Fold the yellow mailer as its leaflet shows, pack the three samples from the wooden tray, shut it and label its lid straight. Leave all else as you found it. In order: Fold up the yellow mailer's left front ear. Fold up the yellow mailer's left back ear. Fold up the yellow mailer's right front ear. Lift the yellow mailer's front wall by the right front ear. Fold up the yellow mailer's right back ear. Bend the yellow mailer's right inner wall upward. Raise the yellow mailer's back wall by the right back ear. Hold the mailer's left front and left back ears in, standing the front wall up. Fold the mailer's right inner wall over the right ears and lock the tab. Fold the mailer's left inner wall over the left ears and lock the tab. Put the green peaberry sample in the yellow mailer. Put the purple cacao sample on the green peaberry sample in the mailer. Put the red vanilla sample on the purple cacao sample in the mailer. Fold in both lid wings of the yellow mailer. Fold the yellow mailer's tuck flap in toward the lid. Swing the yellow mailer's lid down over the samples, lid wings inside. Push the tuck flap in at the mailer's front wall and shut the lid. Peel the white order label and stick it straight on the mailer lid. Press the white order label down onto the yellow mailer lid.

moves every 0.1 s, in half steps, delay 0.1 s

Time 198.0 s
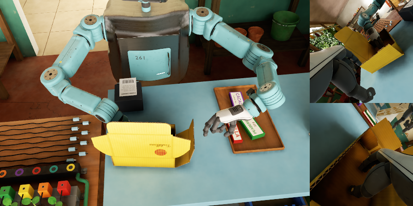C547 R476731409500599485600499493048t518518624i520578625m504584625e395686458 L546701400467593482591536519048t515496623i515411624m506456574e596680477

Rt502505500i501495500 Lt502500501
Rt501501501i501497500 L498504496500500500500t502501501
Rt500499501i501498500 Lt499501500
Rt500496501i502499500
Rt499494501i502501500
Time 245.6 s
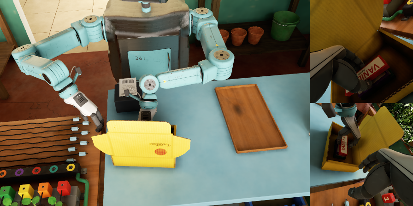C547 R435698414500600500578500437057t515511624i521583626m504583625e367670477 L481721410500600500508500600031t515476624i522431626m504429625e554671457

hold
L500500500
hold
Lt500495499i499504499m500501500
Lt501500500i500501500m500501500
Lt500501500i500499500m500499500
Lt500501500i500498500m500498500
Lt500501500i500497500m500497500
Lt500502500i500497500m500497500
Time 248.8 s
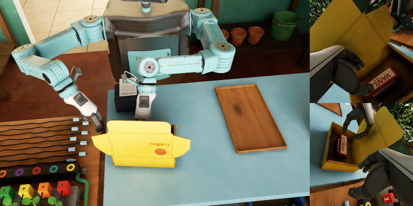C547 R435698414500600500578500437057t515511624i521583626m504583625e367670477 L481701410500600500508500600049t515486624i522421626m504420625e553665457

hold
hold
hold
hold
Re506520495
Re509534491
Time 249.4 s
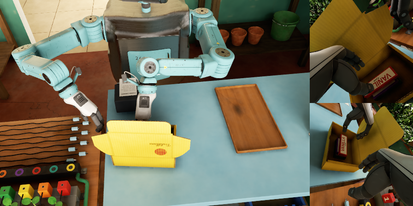C547 R435697414500600500578500437057t515511624i521583626m504583625e368671477 L481701410500600500508500600049t515486624i522421626m504420625e552667457

Re513540489
Re513536489
Re514536490
Re513530492
hold
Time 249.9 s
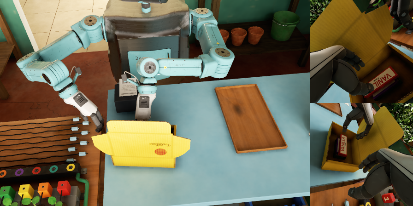C547 R435698414500600500578500437057t515511624i521583626m504583625e371681474 L481701410500600500508500600049t515486624i522421626m504420625e552667457

hold
hold
R503498495490490497500t500498500i500501500m500501500 L523496506488522499500t500502500i500498500m500499500
R507496490479482495500t500497500i500502500m500503500 L543490511477546498500m500498500
R509496487475478494500 L554488514472554497500t500503500i500497500m500497500
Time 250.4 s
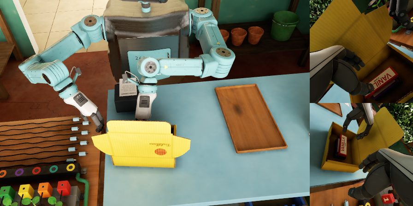C547 R435697413501600495581496441058t515510624i521583626m504583625e370682475 L484700410500600494519506598051t515486624i522420626m504420625e561668458

R509498487473476493500t500498500i500502500 L552488513471554496500
R508498486473476493500t500498500i500502500m500502500 L548490505472554497500t500503500i500497500m500497500
R507498487475478494500t500497500i500503500m500502500 L548492498471554499500
R508498486475478494500m500502500 L547492489471554499500t500503500i500497500m500497500
R508498486475478494500t500497500i500502500m500502500 L544494483472554497500
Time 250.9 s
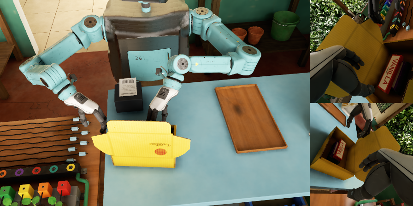C547 R438696409510596473590479462065t515507624i521587626m504587625e369686478 L497697411493595469563529572059t515490624i522416626m504416625e586674468

R506498485473478493500m500502500 L542496476472554497500t500504500i500496500m500497500
R507498487475476494500t500498500i500502500m500503500 L543498471472554497500t500503500i499498500
R507498487476478493500m500502500 L541498470472552497500t500504500i499497500m500497500
R507500487477480494500 L539496469472550497500t500501500m500499500
R505500486477480494500t500498500i500502500m500501500 L538496468472548497500t500503500i500497500m500497500e498542503
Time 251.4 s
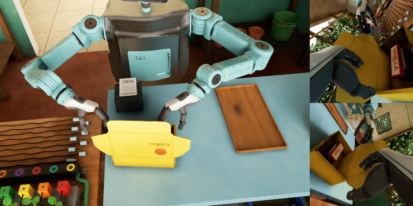C547 R440695405523586455594468487070t515504624i521589626m504590625e369691480 L508696403476585454588539526067t515495624i521412626m504412625e596676476

R508500486476478495500t500499500i500501500 L538496468472550497500t500501500i500499499m500499500e480556493
R506500485475478494500t500497500i500502500m500502500 L539498466471554496500t500504500i500496499m500496500e467546481
R506498485475478494500i500502500 L539498466470556498500e457524471
R505498489482484494500 L527498475476542500500
R503500495490492497500 L513498489487520501500
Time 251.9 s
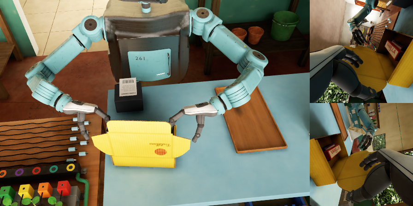C547 R442695401537573443592463513075t515501624i521592626m504592625e372696479 L517695395454573450589538474075t515498624i521408625m504408625e588686471

R500500500 L504500498
R500500500500500500500
hold
hold
R501500498497498500500t500499500i500501500m500501500 L498498499498500499500
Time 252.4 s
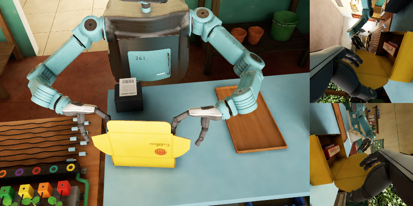C547 R443695400539572442591463516076t515501624i521592626m504592625e372696479 L518695394451572450587538469076t515499624i521407625m504408625e587686471

R504502488487490498500t500498500i500502500m500503500 L495502489488508503500t500502500i500498500m500498500
R508506479477484494500t500499500m500502500 L488506479479516509500i500499500
R516506474477484491500 L480508476476516513500
R525504479481488492500t500503500i500499500m500497500 L471504482482512512500t500497500i500503500m500502500
R534502487487496493500m500499500 L467502494490504510500t501495501i500505501
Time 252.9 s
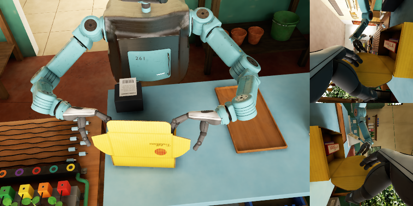C547 R446695396548561437587462530079t515500624i521594626m504594625e378701476 L514695390442561446581538456079t515501624i521406625m504406625e580689468

R535502496495502494500t501511501i499494501m500496500 L466502500497498508500t500498500i500502500
R529500501503510495500t501500500i500497500m500498500 L472500505505490503500t500497500i500503500
R523498506511518498500t501506500i500499500 L479496509511482498500t501492500i500505500m500502500
R517498510518526503500t501509500i500498500m500498500 L483498513516474494500t501489501
R513496512521530505500t501510501i500499500 L487498515520470492500t501492501i500502500e536480516
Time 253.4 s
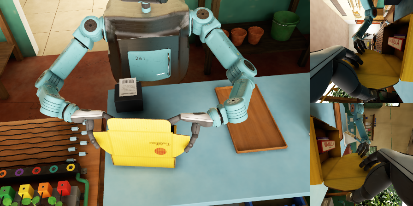C547 R452695395545560434588459523074t515501624i521590626m504591625e378702476 L508695390445561442584541463072t515499624i521413625m504409625e582691469

R513496512522530503500t500500501i500501499m500501500 L487496515522470493500t500496501i500499500m500499500e533468512
R513496512524530500500t500498500i500501499m500501500e483470500 L488494513522470496500t500501500i500495500m501500500
R515496513524530497500 L487496515524470497500
R515494513525530496500t500499500i500498500m500498500 L487496515527472500500i501500500m500503500
R517496510526528491500t501509500i500494500m500497500 L485496514527474504500t501494501i500504500m499501500
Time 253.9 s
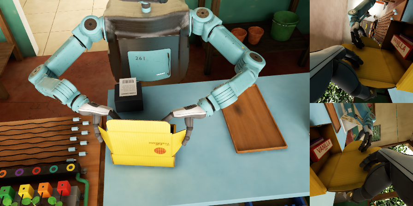C547 R455695398527574439591459490073t515502624i521590625m504590625e375695476 L506695394464574444591541496073t514498624i521410625m505410625e589682471

R520498507524526487500t501520500i500488500m500494500 L483498510525474510500t501484501i500510500m499504500
R520498507518524486500t502530498i499482499m500492499 L481500509519474511500t502474498i499516499m500506499
R518498506509524487500t502527497m500493499 L483500507512476511500t502470496i499517498m500508499
R519498504504522488500t501496500i500505501m500499501 L483498507505478511500t502477496
R516500502500516490500t501486500i501511501 L484500506501484508500t500511501i501490501m500500501
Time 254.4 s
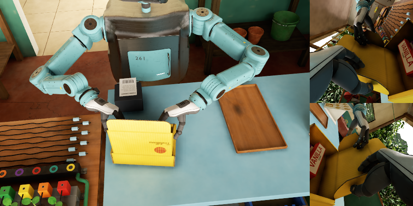C547 R459695400522581445580453463036t515525624i520571625m504580624e378697474 L502695396469581450585547523036t515475623i520429624m504418624e591677472

R509502501499508494500t501484500 L490498503501492506500t500520502
Rt501491500 Lt500522501
Rt502496500 Lt501513499i500497500
R500500500
Rt502502501 L500500500t502502500
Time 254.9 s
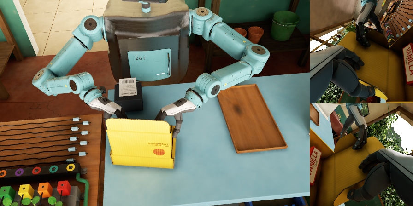C547 R461695400522580444577450459063t515505624i521583626m504582626e378699474 L500695397469580448582549528064t514496624i521418625m504417625e591677472

Rt502504501 Lt502498500
Rt502505501 Lt502496500
R501500498500502500500t501506500 L500500500500498500500t502494500
R504502498500504497500t501506500 L497502500499496502500t501499500i500501500m500501500
R508502499497506493500 L496502499498494506500t501494501i500503500m500502500
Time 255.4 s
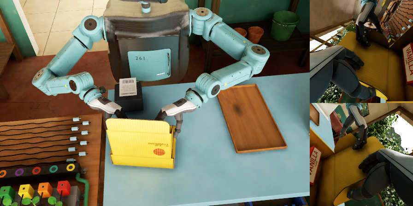C547 R461695400521580444576450458060t515508625i521583626m504582626e379699474 L500695397470580448582549529062t515495624i521418625m504417625e591678472

R510502500494508491500t501501500i500499500m500498500 L493502500496492512500t501484500i500509499m500505499
R511502498494508488500t500499500i500495500m500495500 L490504500495492514500t501476498i500513498m500507498
R511502498492508487500 L487502501495492514500t502470495i500516497m500509498
R508500499494506491500t501503500i500499500m500499500 L490500500496494509500t502479496i500510498m500505499
Rt502508500i500498500m500500499 Lt500509502i500492502m500498502
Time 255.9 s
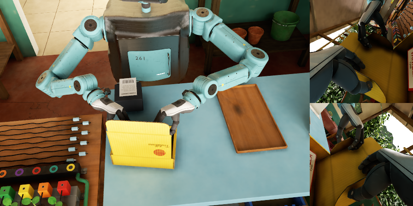C547 R463695400524575438569442457056t514507624i521578626m504578626e381705475 L498695397466575443575558532025t516471622i521434623m504427624e590684473

R494500501502496501500t502510499i500498499m500499499 L504500501500504497500t499522503i500485503m500493502
R488500503504490508500t502509500 L513500502503512490500t499518503i500493502m500500501
R482498504503484512500t501505500 L522500501502516487500t500514500i500495500m500497500
R481498506505480513500t501502500i500502500m500501500 L524498500502518487500t500506500i500499500m500500499
R478498504503474512500t500496500i500506501m500506501 L523500499502524487500t500509499i500494500m500494500
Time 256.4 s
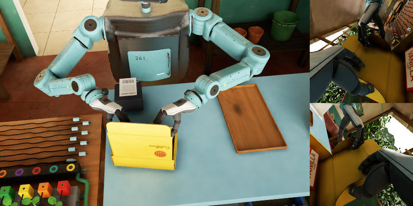C547 R461695401525577442575446461048t515514624i521577625m504577625e377699476 L501695397466577446580553526053t515491625i521423625m504423625e592677473

R476500503501468513500t500499500i500503501m500503501 L521498498501530488500t501504499i500496500m500496500e495502497
R477498505499466512500t500495500i500506500m500506500 L522498503498536489500t501505500i500494500m500493501e490514493
R477496511502468511500t500495500 L523496509498536489500t501497500m500496500e489510492
R483488537509482511500 L523490536507520487500t500495500i500497500m500497500
R489482571518500513500t501499500 L523482568514498483500
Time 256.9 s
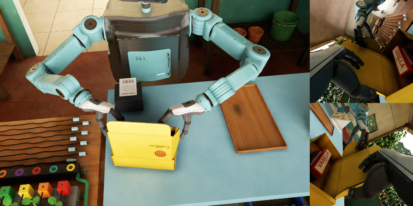C547 R455694403531581451588456482061t515508624i521584625m504585625e372692477 L507694399461581457590544503065t515496624i521416626m504415625e592677473

R494484567516510512500 L518484564515490486500
R497494532t500501500 L507492532
hold
hold
hold
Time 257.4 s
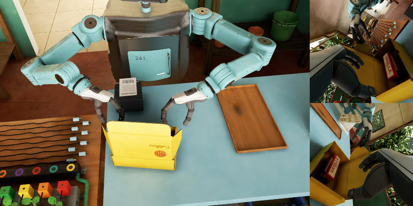C547 R454693413524587457590463475062t515508624i521585625m504585625e369688479 L510693409469587462593537509062t515492624i521415626m504415625e597672476

hold
R502512504507496505500t500501500i500498500m500499500 L492494497497490505500i500499500m500499500
R503522507511490508500t500504500i500497500 L483488493495480511500t500502500i500497500m500497500
R503526510513488509500t501514500i500491500m500496500 L479484495494476515500
R503526507511490508500t500504500i500496500m500495500 L479484495493476517500
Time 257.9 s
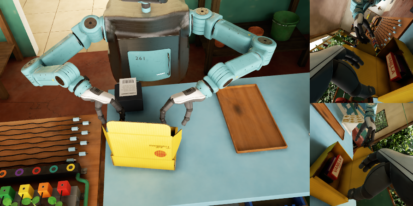C547 R454695415522590462592468478057t515511624i521583625m504584625e370689477 L507691408469585457589542517065t515493624i521413626m504413625e598670477

R504526508510490510500t500503500i500496500m500495500 L479486495493476517500t500502500i500498500m500498500
R504528508512490511500t499502500i500496500m500495500 L479484495494476515500t500502500i500498500m500498500
R501528508513490509500m500495500 L478484497494476515500t500503500i500498500m500498500
R501528508513490509500t500504500i500495500m500495500 L476486495493476517500i500498500m500498500
R503528507511490508500t500504500i500496500m500495500 L477486494493476517500t500502500i500498500m500498500
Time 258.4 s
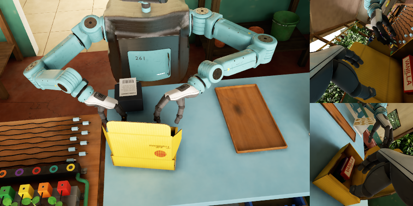C547 R454703417517595474596478483042t515518624i521575625m504576625e374689474 L502686406468577445577555532071t515496624i521410626m504410625e597672477

R504526505511490508500t500504500m500499500 L477484494493476517500t500502500i500498500m500498500
R503528507510492507500t501514497i500492498m500496499e509498491 L479482492493476517500t500503500i500498500m500498500
R503530507507494507500t500503500i500496500m500495500 L477484494493476517500i500498500m500498500
R500532503504496505500t500502500i500497500 L479484495494476515500t500503500i500498500m500497500
R502534501503496502500t500500501i500499501m500496500 L479484495492476514500i500498500
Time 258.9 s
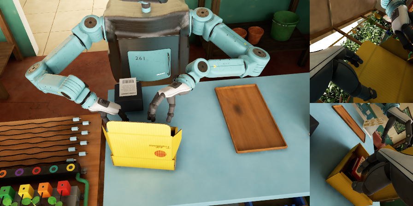C547 R455711419512598484598486489026t515527624i521567625m504570625e376690472 L495682405469569434559568543077t515499624i521407626m504407625e589686472

R500534500t500502500i500497500m500495500 L477484494492474514500t500502500i500497500m500498500e455534480
R500534500t500503500i500497500 L475484494493476517500t500502500m500498500e452532481
R499536502t500504500i500496500m500496500 L477484494493476517500t500502500i500498500m500498500
R500534500i500497500m500495500 L477486494492476514500t500502500i500498500m500498500
R500522500t500503500i500496500 L477484494492476514500t500502500i500498500m500497500
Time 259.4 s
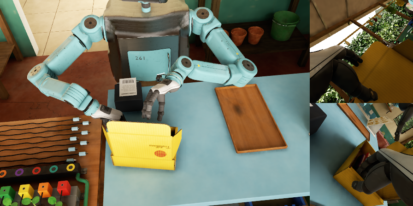C547 R455720420512598485599486490018t516530624i521563625m504563625e376694474 L490677403476561424538578550084t515503624i521403626m504404625e576694468

Rt500503500i500496500m500495500 L477484494492476514500i500498500
R500502500t500503500i500496500m500496500 L476486495494476515500t500502501i500498500m500498500
R500502500t499504500i500496500m500495500 L475484494493476517500t500502501m500498500
Rt499504500i500496500m500495500 L476484493493476517500t500502500i500498500m500498500
R500504500t500499500i500496500m500501500 L477486494492478514500e441504490
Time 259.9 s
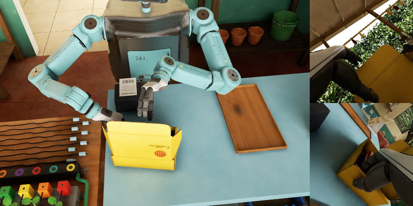C547 R455722419512598485599486490008t515534624i521558625m504557626e376695474 L484673401485553416515585551091t515507625i521400626m504400625e559700464

R500508500t501507497i500496498m500497498 L485492497497486508500
R500512500t502518493i499490495m500493496 L494496498499494502500
R500514500t503528488i499484492m500490495 L500500500
R500516500i499484493
hold
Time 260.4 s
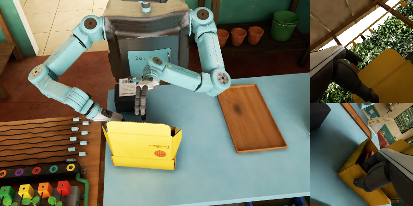C547 R455723419512598484599486490004t515537623i522555624m504556624e376695475 L482671400490550414506586550093t515507624i521399626m504399625e555699463

R500516500m501491496
hold
Ri497484493
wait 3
L501500496
hold
hold
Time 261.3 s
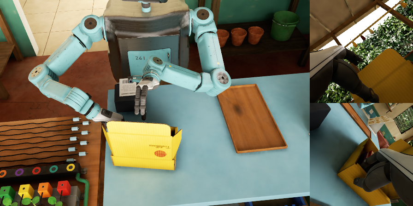C547 R455723419512598484598486490003t515537623i523555624m504556625e376695475 L482671400490550414506586550093t515507624i521399626m504399625e555699463

hold
Le506488495
Le517468490
Le522450486
Le522444486
Le518452488
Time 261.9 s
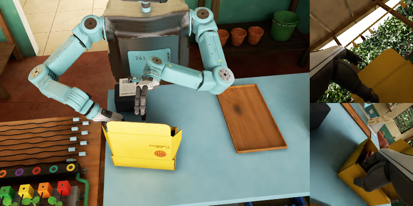C547 R455723419512598484599486490003t515537623i523555624m504556625e376695475 L482671400490550414506587549093t515507624i521399626m504399625e558690461

hold
Rt504526489i497483492m500490496
hold
R499516502
hold
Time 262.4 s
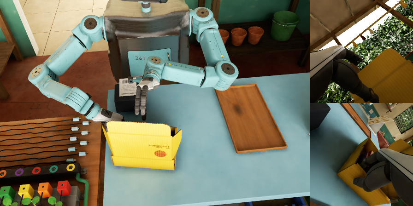C547 R455723419512598484598486490003t517537623i526554624m504555625e376695475 L482671400490550414506587550093t515507624i521399626m504399625e560687460

hold
Ri493483491 L497512466494500501500
L493522438489502502500e494508501
L494532449489502502500
Rt503527488i492482491 L497532483489500502500
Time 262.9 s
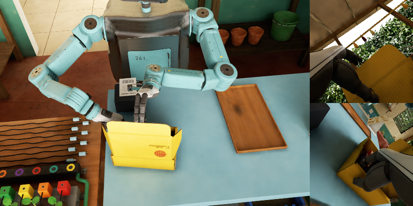C547 R455723419512598484598486490003t517536623i528554624m504555625e376695475 L481675391489545411506589545093t515507624i521399626m504399625e559689460

L502532511486500502500
L503530527484500501500
Ri501484493m501489494 L506530533486500502500
L504532535487500501500i499505501
L504538535492500501500i499508502e512524511
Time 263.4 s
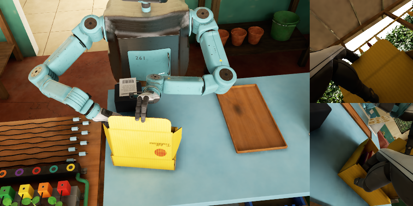C547 R455723419512598484599486490003t515538623i521556624m503556625e376695475 L482680398488532406504595532096t515507624i521391623m504397625e561697463

L504542532i499511503m501502500
Rt505525489i498482492 L505548528508500499500i500515505
L505552521516500494500i500518506m501505501
L506556516529498494500i499523507m500507501
Ri503484493 L503558512539498493500i499527508m500508502
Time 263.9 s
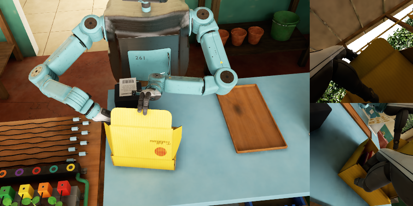C547 R455723420512598484599486490003t514537623i517556624m503556625e376695475 L483688407488537408505593537096t515507624i521393623m504396625e563702466

L501542508539498493500i499521505m500507501e498498499
L501532506539500493500e496488495
Rt504525489i498482491 L501526498541500495500m500499500
L500524493538500495500i500507501m500497500
Ri494481491 L500516493524500497500i500504500
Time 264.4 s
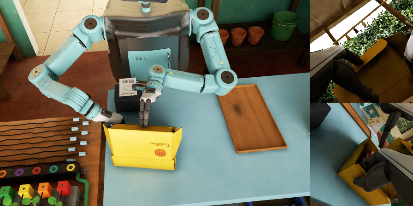C547 R455723419512598484598486490003t517537623i528555624m503556625e376695475 L483696409490565424508576564089t515507624i521407628m504400626e562700465

Ri491480490 L500506497511500498500i500502500
L503490507i501499500
L502472514506500499500i501498499
Ri497482491 L502460514508500499500i501498499
L500452510508500499500i500497499e489466485
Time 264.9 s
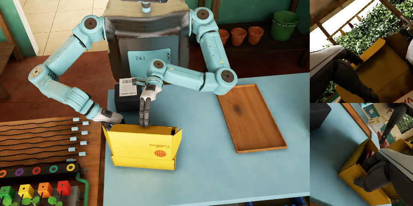C547 R455723419512598484599486490003t515537623i524555625m503556625e376695475 L484692412491569429509572569090t515507624i521405626m504399626e561698464

L501446508508500499500i500496500e487460483
Ri493479489 L502440511508500499500i500496500e484458484
L502434518511500498500
L501434526511500498500i500499499
Ri498482492m502488494 L502460518508500499500
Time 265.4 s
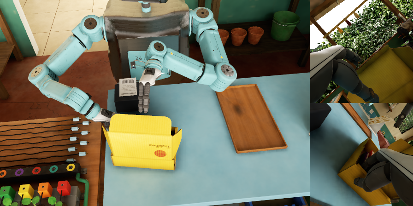C547 R455723420512598484599486490003t514537623i520555624m503556625e376695475 L484676417491576435510566575093t515507624i521400626m504399626e557687459

L501486506
Rt506525489i501484493
Ri504486494m501489494
hold
Rt505524490i501483493m500489495
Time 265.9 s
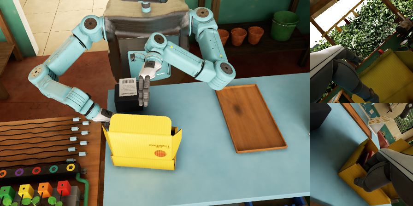C547 R455723419512598484599486490003t516538623i521556625m506556625e376695475 L484674418492577436510564576091t515507624i521403627m504399626e556686459

Rt503521492i499483493m499491496 L502502497t500499500m500501500
R502510501t502516495i500487495m499493497 L520502492502508497500t500497501i500495499m500500499
R500508500t502511497i501492497m500495498 L541504487506516495500t500492502i500498500m500502500
R502506501t501504499i499497499m500498499 L553504484507520493500t500499500i500498499m500501500
R502502501t500501500i498500500m501500500 L554504487506520492500t500497500i500499499m500502500e577500523
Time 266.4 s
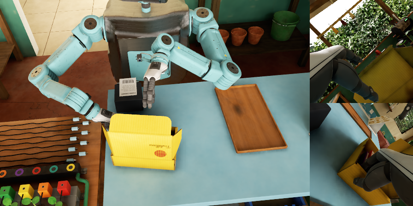C547 R455723419512598485599486490005t516537624i520556625m505557626e376695475 L491674416489579440519561577086t515502626i521402626m504400625e566687461

R502490501t500500499i499501500m500501500 L551504487505520493500t500504499
R502478501t500501499i499500499m500500499 L552504486506520495500t501500500i500501500
R500458500t500501499i500500499m500500499 L554502487507520493500t500493501i500506501m500504500
R498446499t500499499i500502499m501502499 L553502488506520492500t500501500i499500500m500501500
R490446497498504499500t500491500i500509500m500510500 L551504487506520492500t500496500i500503500m500502500
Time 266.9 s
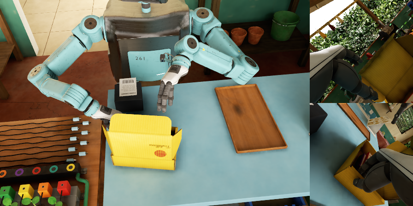C547 R455716419512598485599486490008t516535623i519559625m506559625e376692473 L505675412484583446537555574082t515501626i521404626m504404625e584686469

R481452496500508497500t500494501i501506501m499506500 L550504484507520493500t500503499i500499499
R466462496500514497500t500491501i501508501m499508500 L548504480507522493500t500501500i500501500m500502500
R457468494499518494500t500496501i501504500m499503500 L547506475507522493500t500492501i500506501m500506500
R453472494499520494500t500491500i501508500m499508500 L542508469507524493500t500499499i500501500m500501500
R453474494499520494500t500497500i501502500m499502500 L534508463506524492500t500497500i500502500m500501500
